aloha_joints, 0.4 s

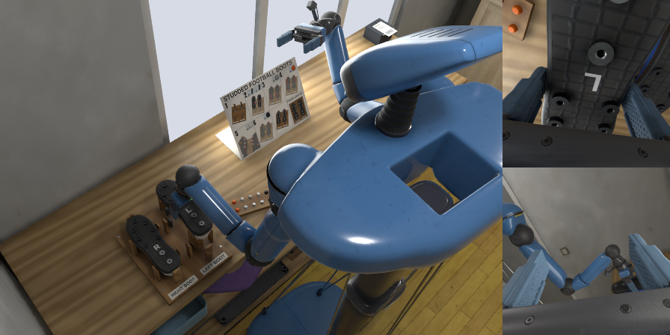R joints 17 47 80 117 -110 148, 565 -166 1445, -26 96 13, 93 29 -24, 94. L joints 15 6 110 2 -106 -7, 483 316 1000, 17 2 -99, -12 99 0, 87. Torso joints 809. Base. Camera -356 683 2388, 49 -38 -79, -57 -82 4
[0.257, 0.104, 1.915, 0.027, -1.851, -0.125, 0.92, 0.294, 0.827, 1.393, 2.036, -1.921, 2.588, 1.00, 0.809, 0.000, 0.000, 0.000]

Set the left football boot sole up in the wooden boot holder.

[0.260, 0.097, 1.894, 0.024, -1.821, -0.121, 0.82, 0.294, 0.827, 1.393, 2.036, -1.921, 2.589, 1.00, 0.809, 0.000, 0.000, -0.001]
